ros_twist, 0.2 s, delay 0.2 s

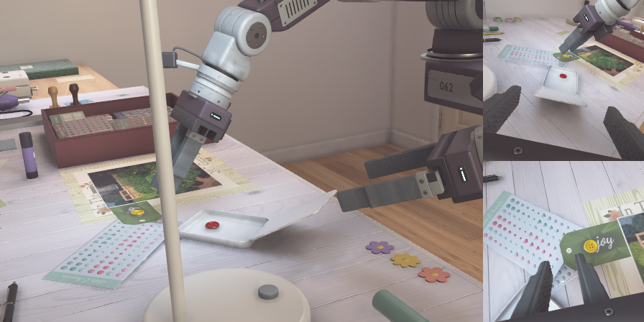R 722 -94 60, 55 0 -84, -2 -100 -1, 31. L 528 145 101, 59 -73 -34, -78 -63 0, 108. Camera 929 702 358, -37 -88 -31, -91 41 -5

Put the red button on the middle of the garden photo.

right_twist: {linear: {x: -0.063, y: 0.076, z: -0.029}, angular: {x: 0.01, y: 0.19, z: -0.13}}
right_gripper: {position: 0.031}
left_twist: {linear: {x: 0.000, y: 0.000, z: 0.000}, angular: {x: 0.00, y: 0.00, z: 0.00}}
left_gripper: {position: 0.108}
